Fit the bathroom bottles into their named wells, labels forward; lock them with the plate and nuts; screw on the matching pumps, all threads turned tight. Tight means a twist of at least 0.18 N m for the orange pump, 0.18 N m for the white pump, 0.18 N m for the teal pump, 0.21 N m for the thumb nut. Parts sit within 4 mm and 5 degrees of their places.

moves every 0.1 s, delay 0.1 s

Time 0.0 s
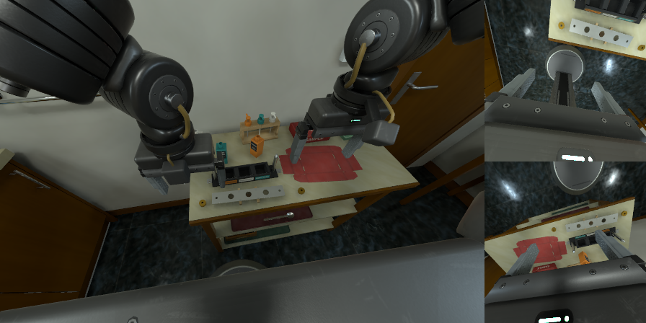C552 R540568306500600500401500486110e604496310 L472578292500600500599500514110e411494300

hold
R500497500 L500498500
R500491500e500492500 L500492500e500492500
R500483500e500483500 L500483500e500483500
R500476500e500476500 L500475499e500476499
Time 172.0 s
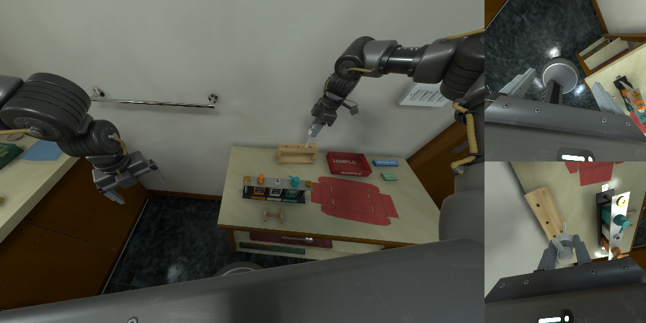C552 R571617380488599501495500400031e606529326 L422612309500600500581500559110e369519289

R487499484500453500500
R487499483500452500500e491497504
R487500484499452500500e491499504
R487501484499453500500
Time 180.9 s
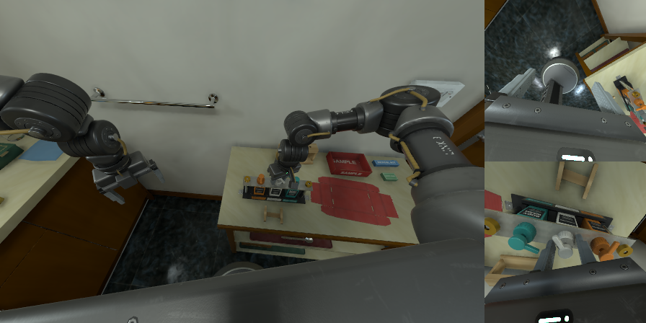C552 R536648340496599510407500464040e594558334 L422612309500600500581500559110e370519289

R500489500499468499500e505487499
R500487500499453499500e507487498 Le500501499
R500482500499443499500e507484498 Le500500499
R500481500499440499500e506482498
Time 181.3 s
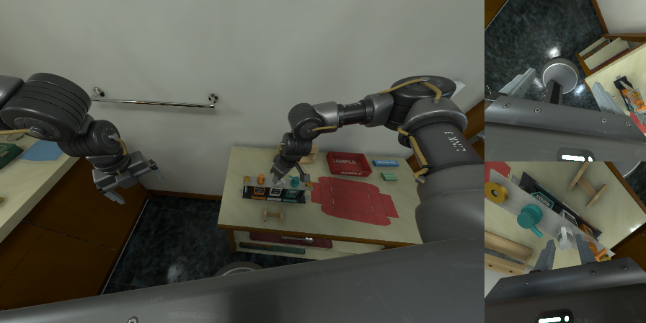C552 R536642340493600507435501424040e596553333 L422612309500600500581500559110e370519289

R499486499499441499500
R499493499499443498500
R500499499500445498500
R500500500500446498500
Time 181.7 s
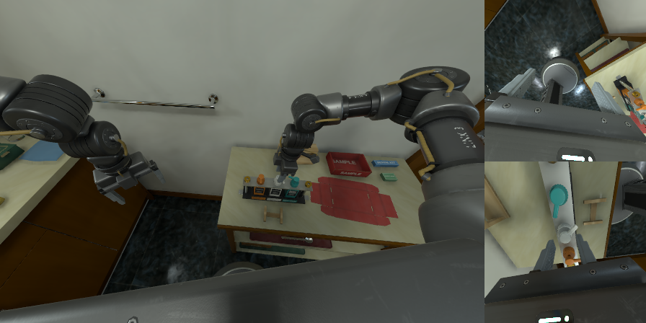C552 R535638340493600500508500400040e597548333 L422613309500600500581500559110e370519290

R500500500501445499500e492492502
R500500500501445499500
R500500499501446499500
R500498500501446499500
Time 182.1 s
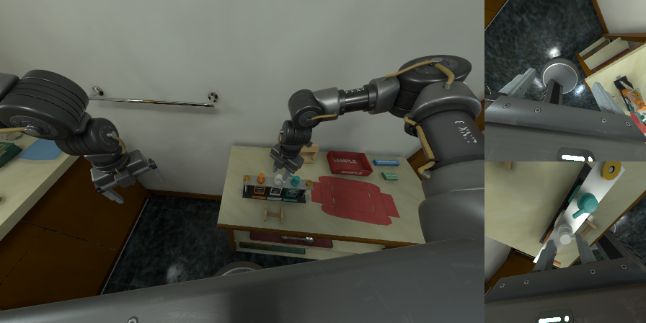C552 R536636340496600496573501432040e594544334 L422611309500600500581500559110e370518289

R501500499501446499500e490491503
R501500500502446500500
R500504500502443500500
R500510500502439500500e492498503
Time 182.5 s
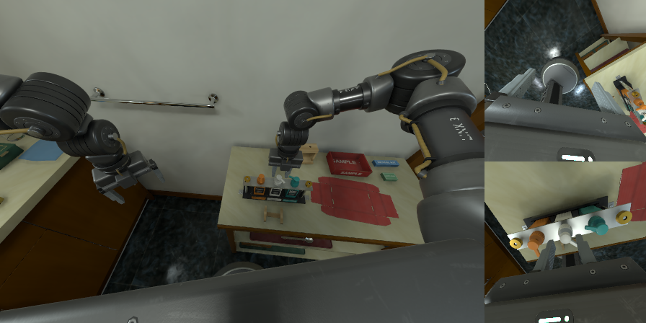C552 R536638340499600497600500498040e590542335 L422612309500600500581500559110e370519289

R500516500502436500500e491502503
R500523500501434501500e493506503
R501526500501440501500
R500521501501452501500
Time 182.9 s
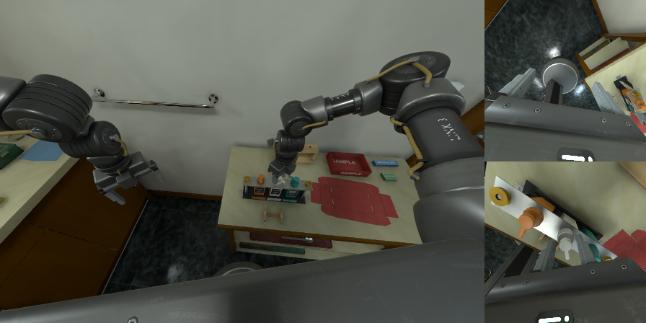C552 R536646340501600499566500575040e587544336 L422613309500600500581500559110e370519290

R501514500501469501478
R500506500500485501500
hold
R500500500500500500500
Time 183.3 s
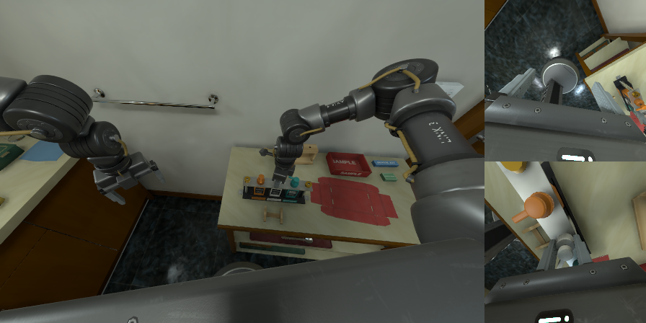C552 R536651340500600500534500594032e586547336 L422613309500600500581500559110e370519290

R500500500500508500500
R500500500500522500500
R500500500500539500500
R500500500500553500500
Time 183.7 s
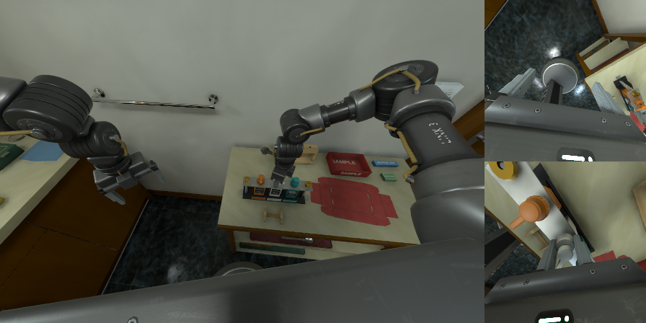C552 R536651340500600500551500586032e586547336 L422613309500600500581500559110e370519290

R500501500500562500500e503507499 Le500500499
R500501499500565500500
R500501499500566500500
R500501499500566500500
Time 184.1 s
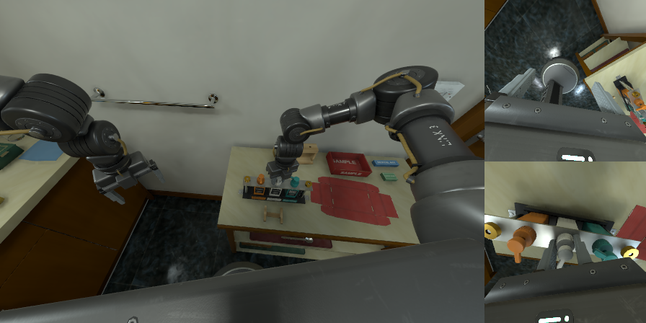C552 R536650340500600500598500521032e588550336 L422612309500600500581500559110e370519289

R499501499500567500500e503508499 Le500501500
R499501499500567500500
R499501499500567500500
R499500500500566500500
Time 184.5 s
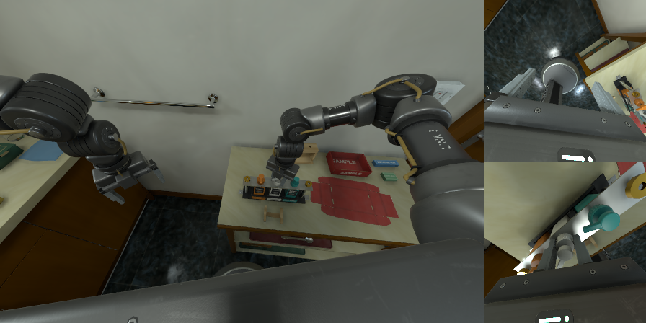C552 R536650340500600500577500436032e589553336 L422612309500600500581500559110e369519289

R499500500500566500500e502508499
R499500500500566500500e500503500
R499500500500566500500e497497501
R499500500500567500500e497498501
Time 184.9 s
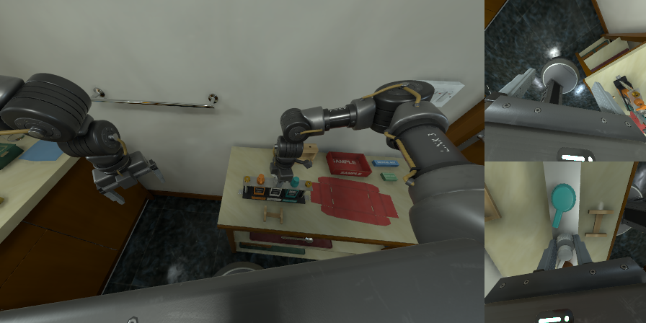C552 R536650340500600500499500400032e590556335 L422612309500600500581500559110e369518289

R499500500500567500500
R499500500500566500500
R499500501500560500500e502506499
R499500501500550500500
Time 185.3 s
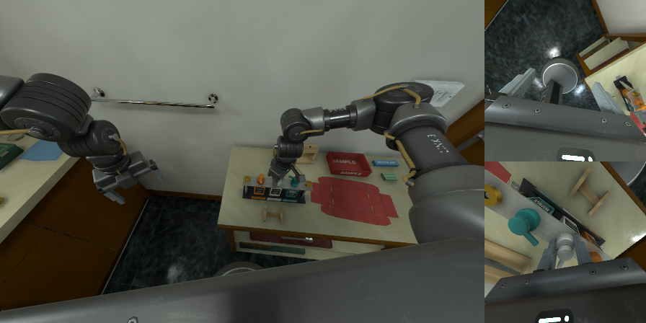C552 R536650340500600500421500439032e591557335 L422612309500600500581500559110e369519289

R499500501500535500500
R499500501500517500500
R499500501500505500500
hold
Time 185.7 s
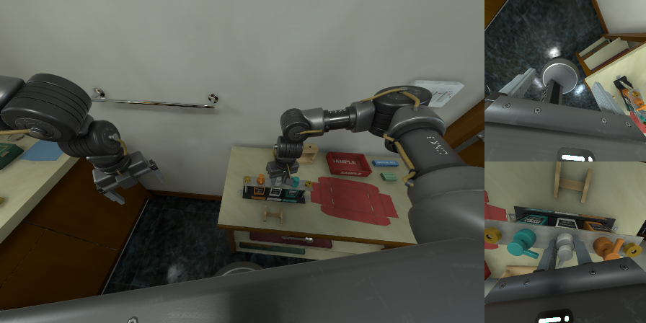C552 R536651340500600500403500475032e591559335 L422612309500600500581500559110e369519289

hold
R499500501500500500510
R499500501500500500508
hold
hold
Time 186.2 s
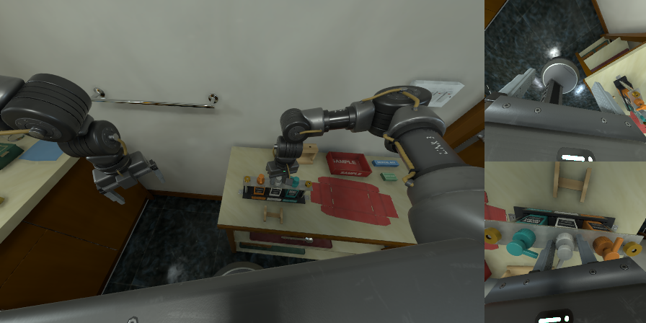C552 R536651340500600500403500476040e591559335 L422612309500600500581500559110e370519289

R501496499e499492501
R501490499e497483502
R500486500500498500500e497479502
R499486500500495500500
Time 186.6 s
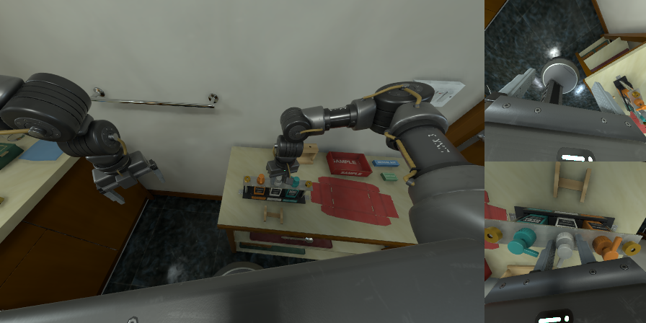C552 R536649340500600500403500475040e591556335 L422612309500600500581500559110e369519289

R500484500500490500500
R501477500500486500500
R501476500500474500500
R500486500500457500500
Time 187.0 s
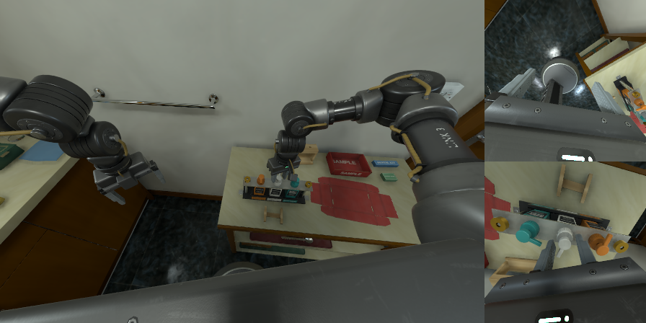C552 R536643340500600500407500464040e591550335 L422613309500600500581500559110e370519289

R500496499500443500500
R500500500500437500500
R500500500500436500500
R500500500500437500500
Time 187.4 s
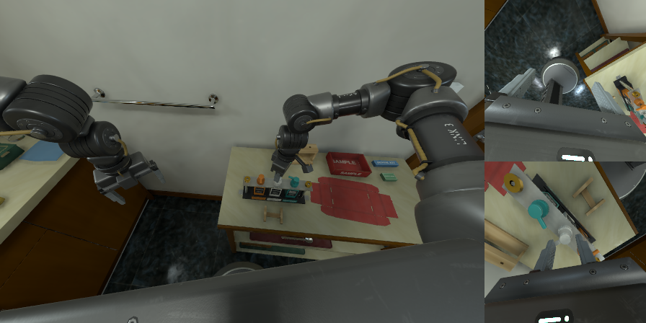C552 R536639340500600500450500413040e591547335 L422613309500600500581500559110e370519290

R500500500500437500500
R500499500500436500500e496493500
R500500500500436500500
R500500500500436500500
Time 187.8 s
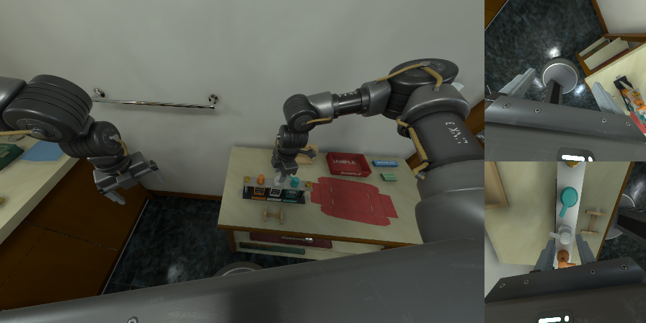C552 R536639340500600500533500406040e591545335 L422613309500600500581500559110e370519289

R500499500500436500500e497491500
R500500500500437500500
R500500500500436500500
R500500500500437500500e498493500
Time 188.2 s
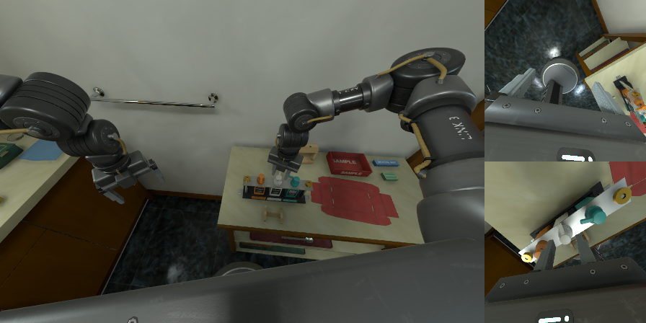C552 R536638340500600500593500464040e589541335 L422612309500600500581500559110e370519289

R500500500500436500500
R500500500500436500500
R500500500500436500500e498491500
R500500499500436500500
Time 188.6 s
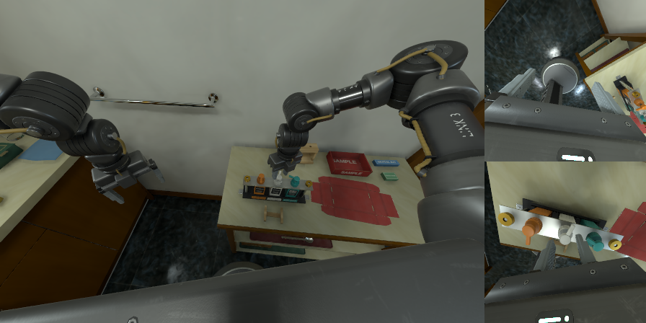C552 R536638340500600500588500548040e588538335 L422612309500600500581500559110e370518289

R500499499500436500500
R500499500500437500500
R500500500500437500500e497492500
R500500500500436500500
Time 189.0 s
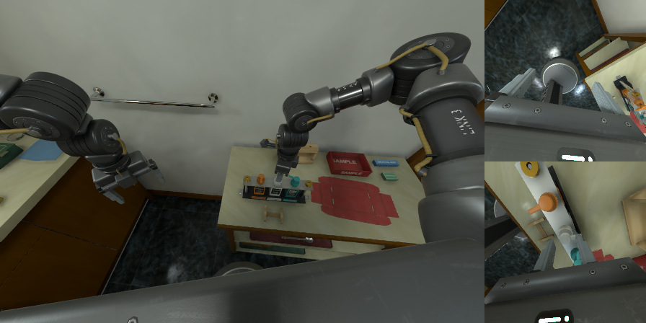C552 R536638340500600500521500598040e587536335 L422612309500600500581500559110e370519289

R500507500500439500500
R500519500499445500500
R500528499499453500500
R500530500500463500500
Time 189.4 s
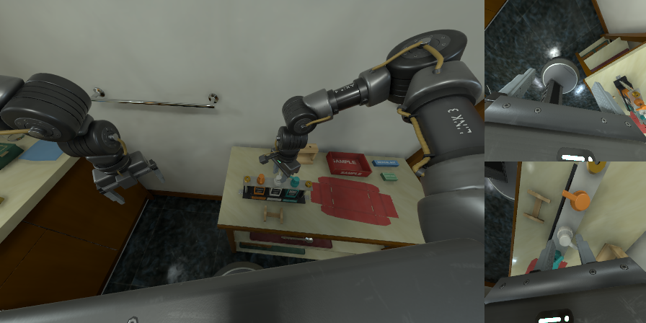C552 R536641340500600500443500582040e585536336 L422612309500600500581500559110e370519289

R501523500500476500478
R500512500
hold
hold
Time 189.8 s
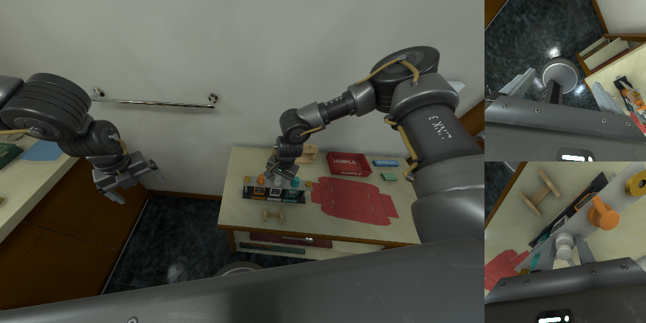C552 R536650340500600500417501556032e583542337 L422612309500600500581500559110e370519289

hold
hold
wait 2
R499500500501518501500e508511499
R499500500501537501500e513519498
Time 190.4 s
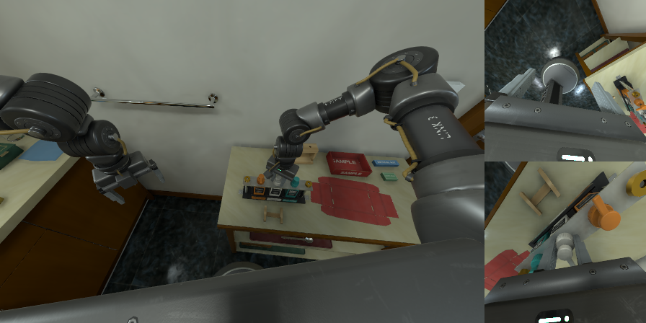C552 R536650340501600500417501556031e582542337 L422612309500600500581500559110e369519289

R499500500501553501500
R499500500501560500500
R499500500501563500500
R499500500501563500500
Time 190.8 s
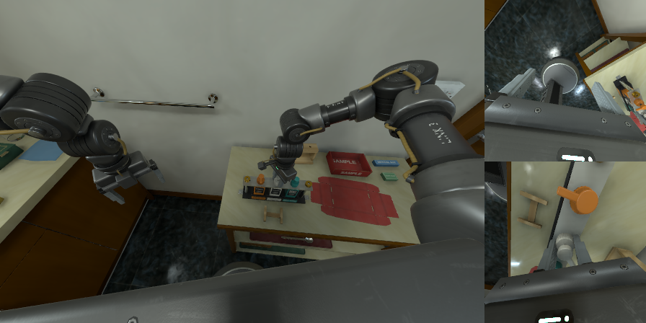C552 R536650340500600500465500594031e586548336 L422612309500600500581500559110e369519289

R499500500501563500500e504507500
R499500500501563500500
R499500500500564500500
R499500500500564500500e501505500
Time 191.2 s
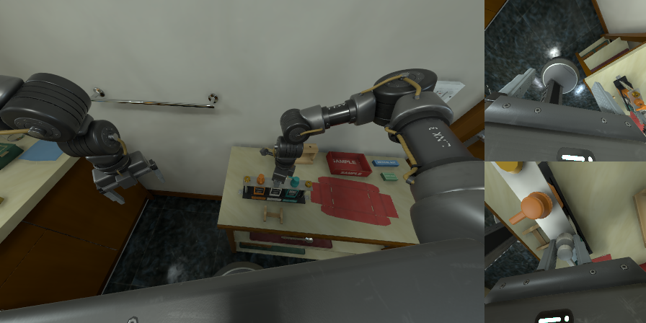C552 R536651340500600500547500588031e588551336 L422612309500600500581500559110e369519289

R499500500500563500500
R499500500500562499500e500502500
R499500500500558499500
R499500500500552499500
